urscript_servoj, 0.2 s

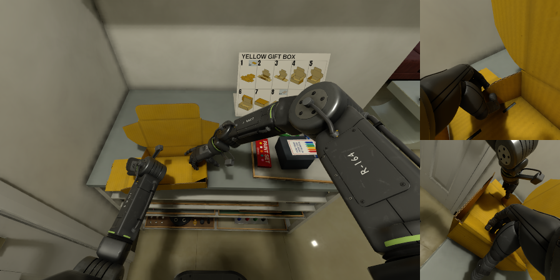R joints 88 2 -145 67 6 24 80, 504 33 826, 0 1 -100, -2 100 1, 66, tips 7 -21 98, 17 57 106, 3 59 105, -10 60 102, -31 101 74. L joints 8 8 -14 87 -37 -74 108, 533 276 796, 46 1 -89, -16 -98 -9, 0, tips 17 -30 91, 16 -42 92, 6 -38 53, -9 -36 47, -18 -35 42. Torso joints 791. Base. Camera 130 1 1456, 63 0 -78, 0 -100 0
servoj([1.5393, 0.0408, -2.5315, 1.1682, 0.1091, 0.4170, 1.4006]) # right
rq_move(45) # right
set_thumb([0.007, -0.021, 0.098]) # right
set_index([0.017, 0.057, 0.106]) # right
set_middle([0.003, 0.059, 0.105]) # right
set_ring([-0.010, 0.060, 0.102]) # right
set_little([-0.031, 0.101, 0.074]) # right
servoj([0.1320, 0.1314, -0.2392, 1.5236, -0.6450, -1.2847, 1.8851]) # left
rq_move(255) # left
set_thumb([0.017, -0.030, 0.091]) # left
set_index([0.016, -0.042, 0.092]) # left
set_middle([0.006, -0.038, 0.053]) # left
set_ring([-0.009, -0.036, 0.047]) # left
set_little([-0.018, -0.035, 0.042]) # left
set_torso([0.791])
set_base([0.000, 0.000, 0.0000])

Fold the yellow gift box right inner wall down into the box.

servoj([1.5623, 0.0577, -2.5349, 1.3002, 0.1736, 0.2227, 1.4555]) # right
rq_move(46) # right
set_thumb([0.007, -0.023, 0.097]) # right
set_index([0.018, 0.056, 0.106]) # right
set_middle([0.003, 0.058, 0.105]) # right
servoj([0.1331, 0.1309, -0.2393, 1.5198, -0.6461, -1.2835, 1.8872]) # left
rq_move(254) # left
set_thumb([0.018, -0.047, 0.080]) # left
set_index([0.020, -0.027, 0.079]) # left
set_middle([0.006, -0.037, 0.053]) # left
set_ring([-0.009, -0.035, 0.047]) # left
set_little([-0.018, -0.035, 0.043]) # left
set_base([0.000, 0.000, -0.0002])
